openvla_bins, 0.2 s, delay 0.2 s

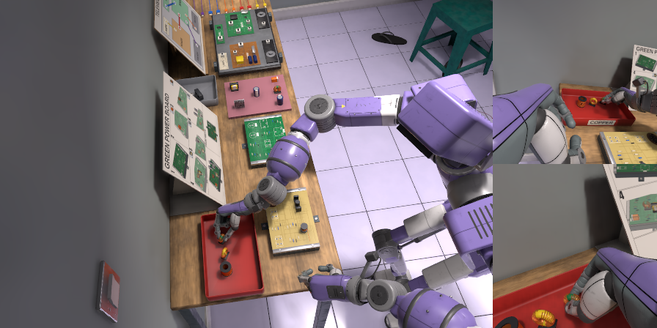R -75 226 1276, -26 93 25, -88 -34 34, 0, tips 15 37 124, 16 57 125, 7 45 62, -10 42 56. L 178 276 1070, -12 -12 99, 96 -25 9, 5, tips 17 -33 107, 18 -61 108, 6 -44 74, -10 -40 66. Base. Camera 1197, -8 -58 -81

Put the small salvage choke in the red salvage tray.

128 128 129 128 128 128 2 127 120 130 127 136 131 128 128 128 128 128 128 128 128 128 128 128 128 14 128 128 128 128 128 128 128 128 128 128 128 128 128 128 128
